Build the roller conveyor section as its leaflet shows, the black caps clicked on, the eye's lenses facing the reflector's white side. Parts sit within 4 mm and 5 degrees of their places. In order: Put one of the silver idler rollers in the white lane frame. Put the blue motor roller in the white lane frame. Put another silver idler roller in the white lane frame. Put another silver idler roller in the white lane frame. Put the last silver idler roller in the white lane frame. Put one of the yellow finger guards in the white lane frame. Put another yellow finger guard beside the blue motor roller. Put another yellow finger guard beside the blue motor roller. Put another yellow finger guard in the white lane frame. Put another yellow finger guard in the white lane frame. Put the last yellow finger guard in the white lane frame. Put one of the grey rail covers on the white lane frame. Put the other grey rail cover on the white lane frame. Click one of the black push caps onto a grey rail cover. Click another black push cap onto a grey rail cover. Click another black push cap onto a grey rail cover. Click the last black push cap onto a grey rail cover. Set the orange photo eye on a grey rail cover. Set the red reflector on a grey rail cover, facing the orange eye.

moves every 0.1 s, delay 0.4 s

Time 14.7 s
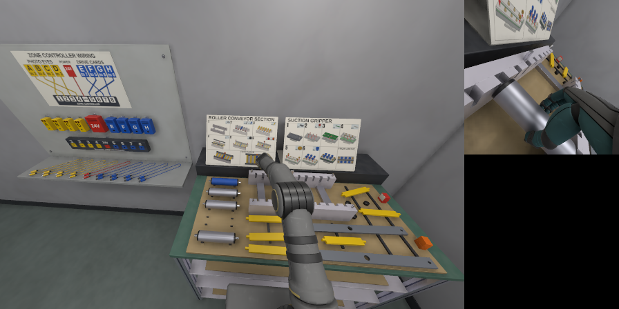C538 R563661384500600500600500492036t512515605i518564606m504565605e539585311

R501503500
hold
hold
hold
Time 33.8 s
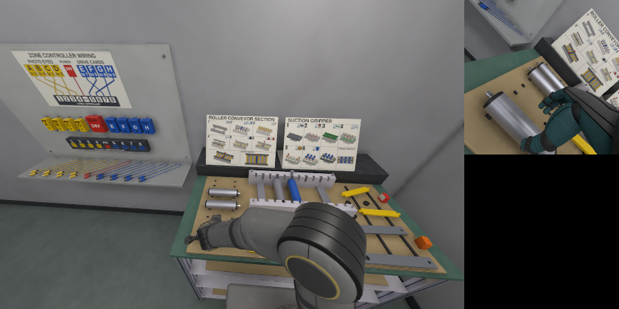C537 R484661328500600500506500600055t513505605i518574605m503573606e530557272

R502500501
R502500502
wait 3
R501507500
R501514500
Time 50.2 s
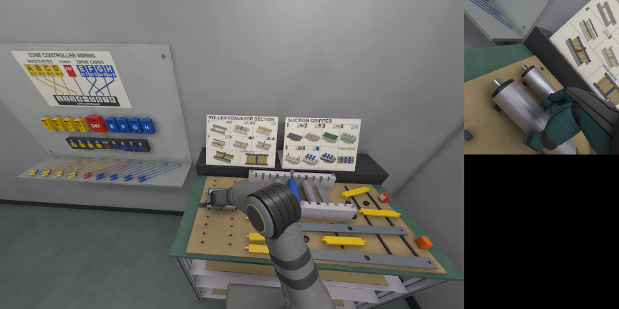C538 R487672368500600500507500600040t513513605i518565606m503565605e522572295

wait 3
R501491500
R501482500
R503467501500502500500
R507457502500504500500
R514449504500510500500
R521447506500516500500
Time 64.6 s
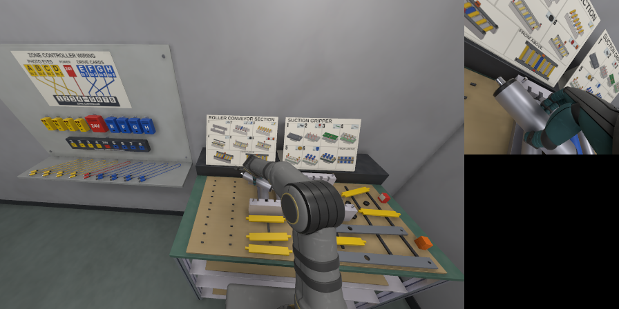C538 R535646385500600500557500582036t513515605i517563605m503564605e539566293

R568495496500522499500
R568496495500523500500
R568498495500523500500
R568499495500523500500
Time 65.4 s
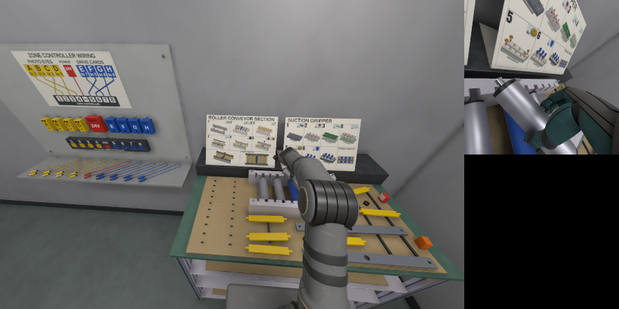C538 R585643383500600500593500537036t513515605i517563605m503564605e550570298

R556512496500518499500
R546515497501515500500
R530518498501510500500
R516519499
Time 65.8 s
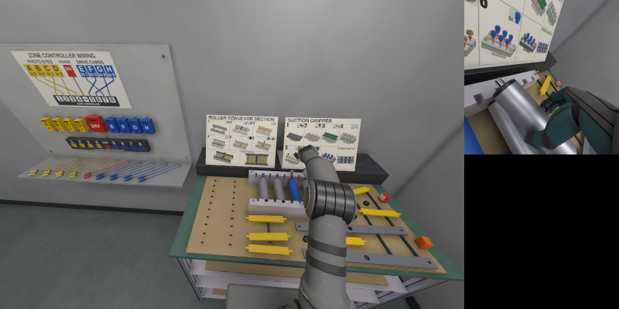C538 R608644382500600500599501511036t512515605i517563605m503564605e557580305

R506513499500502499500
hold
hold
hold
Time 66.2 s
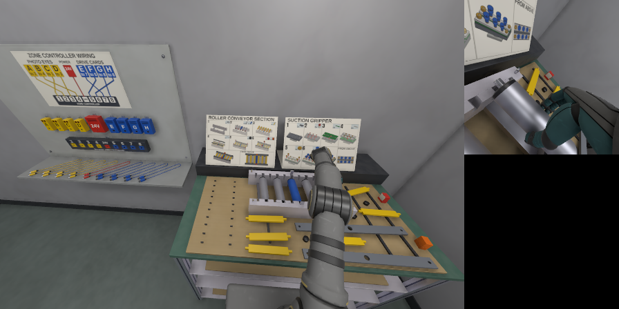C538 R622649381499600500600501495036t511515605i517563605m503564605e563589309

hold
Rt503524493
R499498500
hold
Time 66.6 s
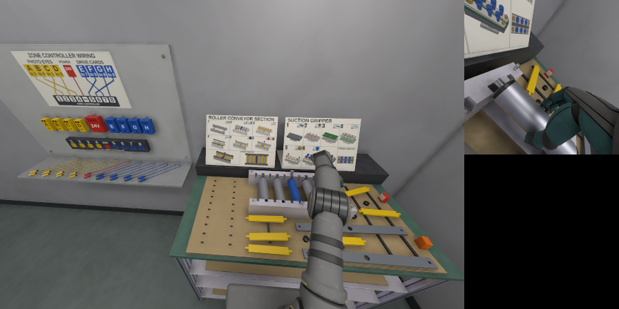C538 R623653381500600500600500493036t511515605i517563605m503564605e564591310

hold
R499499500499500500500
R499500500498501500500
R498502500497502500500
R499503501
R499505500
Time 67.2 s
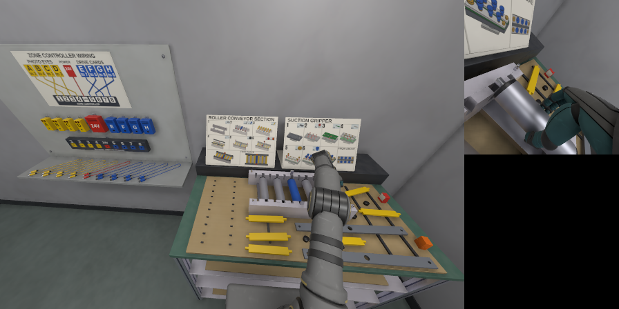C538 R623653381500600500600500493036t512515604i517563605m503564605e564591310

R500505500
R500505499
R500506499
R500506499
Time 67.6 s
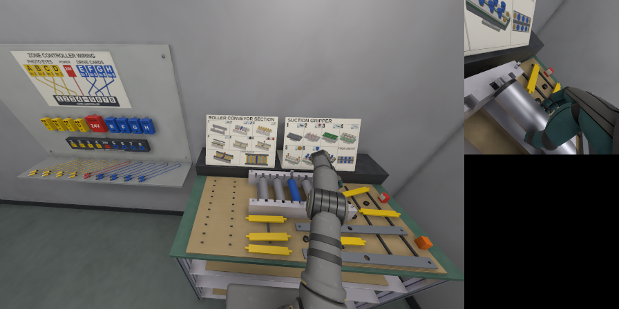C538 R623654381500600497600500492036t512515604i517563605m503564605e564594311

R500506500
R500505500
R500505500
R500505499
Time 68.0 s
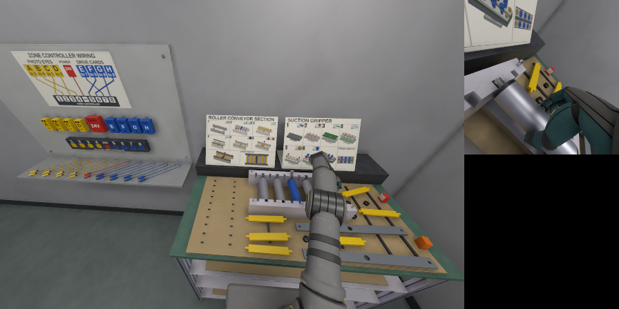C538 R623657381500600497600500492036t512515604i517563605m503564605e564594312

R500506499
R500506500
R500506500
R500505500
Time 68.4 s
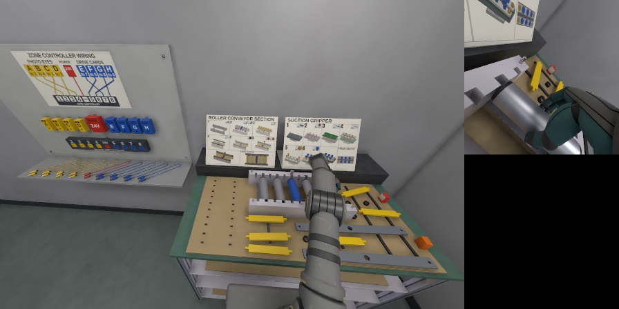C538 R623659381500600497600500492036t512515604i517563605m503564605e564595312

R500505500
R500505500
R500505500
R500504499
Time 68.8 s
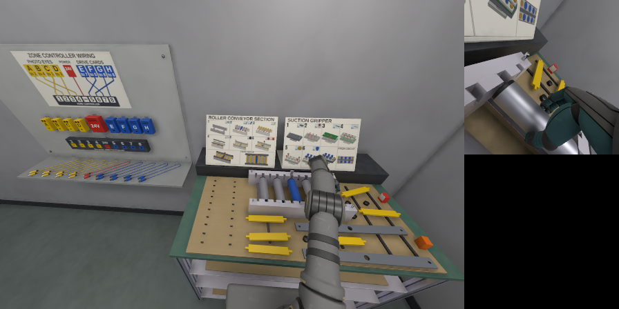C538 R623662381500600497600500492036t512515604i517563605m503564605e564596312

hold
hold
hold
Rt502515497i500490498m500494498
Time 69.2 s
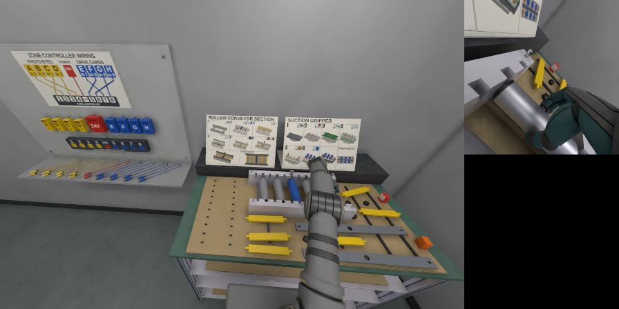C538 R623664381500600497600500492036t512515604i517563605m503564605e564597313

Rt500503500i500498500m500499500
Rt500499500i500501500m500501500
R499500500t500499500i500502500m500502500
R499500500t500499500i500502500m500502500
Rt500498500i500502500m500502500
Rt500497500i500503500m500503500
hold
R500497500t500495500i500504500m500504500
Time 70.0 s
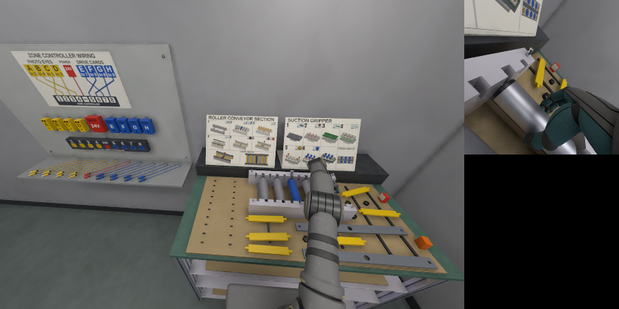C538 R623665381500600497600500492041t512513604i518566605m503566605e564598313

R501491500e504496496
R501483500t501497500e503493496
R501474499t501499500
R499467500
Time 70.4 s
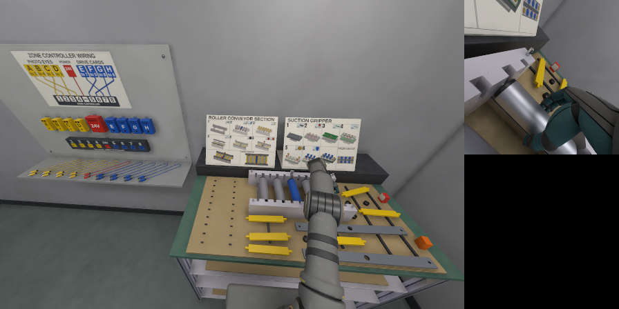C538 R622665381500600497600500492045t512511604i518568605m503569605e564598313

R499462500
R500460500
R500462499
R500469499
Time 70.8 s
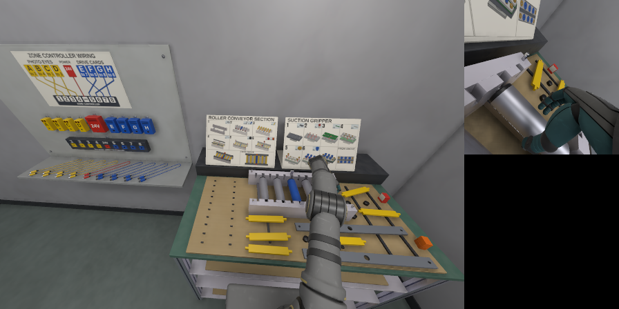C538 R623660381500600497600500492051t512507604i518571605m503571605e565596312

R500481500
hold
hold
hold
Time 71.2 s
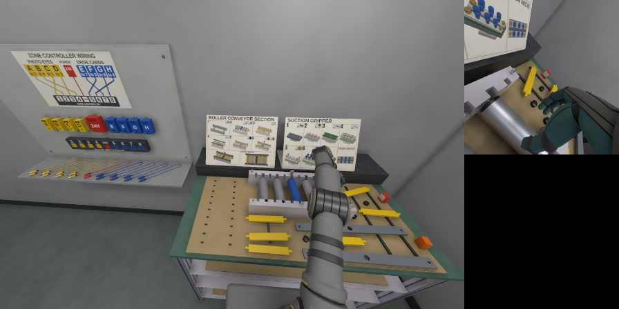C538 R623647381500600497600500492051t513507604i518571605m503571605e564592310

hold
hold
hold
hold
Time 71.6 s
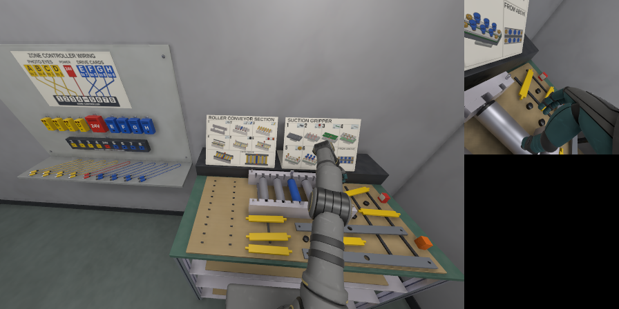C538 R623642381500600497600500492051t513507604i518571605m503571605e564591310

R501500500
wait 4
B500496500
B500486500
B501473500
B501461499
B501451499
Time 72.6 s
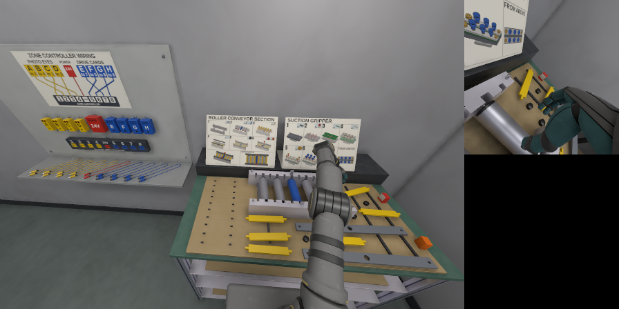C538 R623642381500600497600500492051t513507604i518571605m503571605e564591310

B501442499
B502435499
B502431499
B501429499
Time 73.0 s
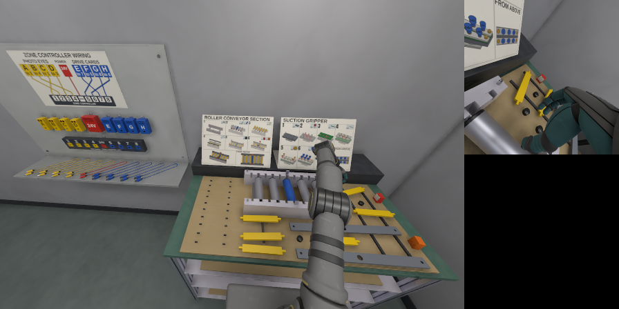C536 R626634381500600497600499491051t513507604i518571605m503571605e567583310

B501429498
B501432498
B502438499
B501446499
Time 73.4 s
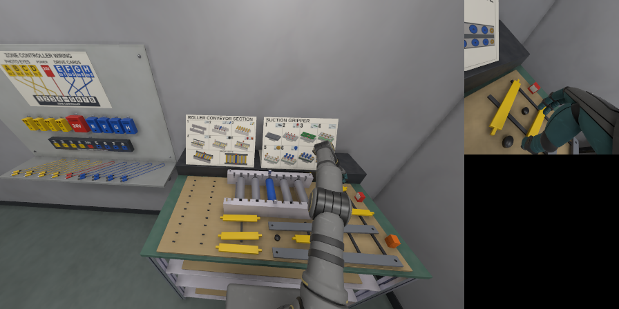C536 R625639381500600497599500490051t513507604i518571605m503571605e566588311

B501456499
B501466499
B501479500
B500491500
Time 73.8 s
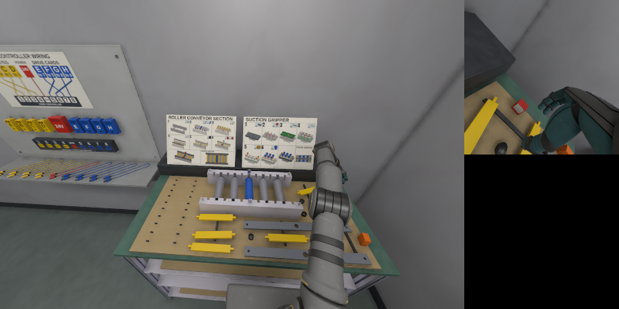C537 R628638377500600497600500491051t513507604i518571605m503571605e569587307

hold
hold
hold
hold
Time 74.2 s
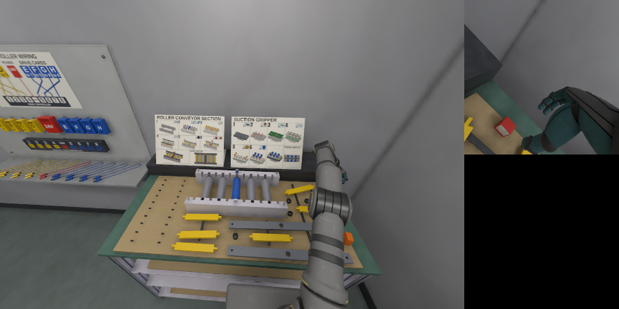C537 R622638383500600497600500491051t513507604i518571605m503571605e563587312

hold
hold
R499498499500497500500
R497497497500493500500
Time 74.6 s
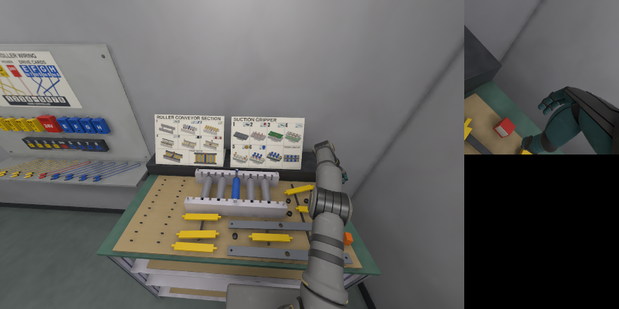C538 R625640386500600497600500491051t513507604i518571605m503571605e566589315

R495497495500488500500
R494500493500484500500t500503500i500497500m500497500
R493502492500481500500t500504500i500498500m500499500
R491505491501479500500t501512499i500493499m500496499
R490506490501477501500t500503500i500497500m500497500
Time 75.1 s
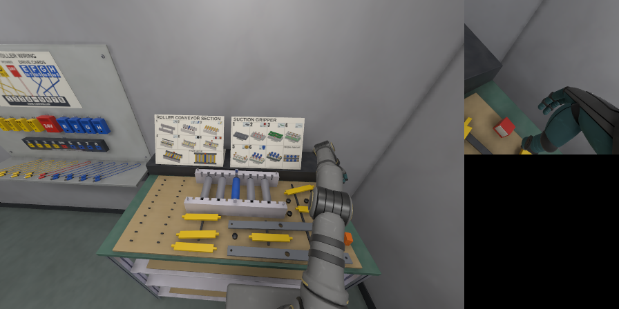C538 R624640386500600497600500494051t513507604i518571605m503571605e566587314

R490507490501476501500t500508500i500494500m500496500
R490507490500476501500t499497500i500501500m500498500
R490508490500477500500i500501500
R490509490500477500500t500496500
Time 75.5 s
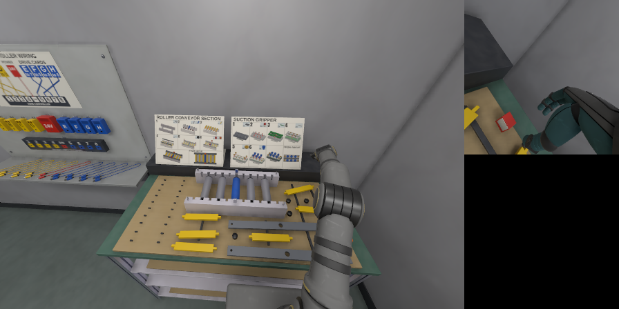C538 R622641383501600498598499519042t513514604i518567605m503569605e563574306

R491509490501477500500
R491509491501476501500
R491509491500477501500
R491510491500477501500
